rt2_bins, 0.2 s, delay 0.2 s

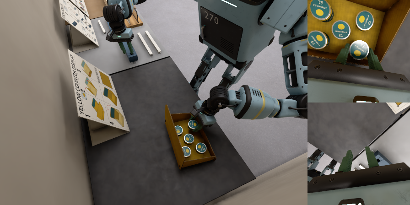R 504 -252 962, -11 14 -98, 63 -75 -18, 35. L 456 263 826, 32 -13 -94, -36 -93 1, 47. Base. Camera 800 474 1551, -30 -49 -82, -82 57 -4

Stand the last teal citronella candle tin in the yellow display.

0 128 128 128 128 128 128 173 128 128 125 128 128 128 112 128 128 128
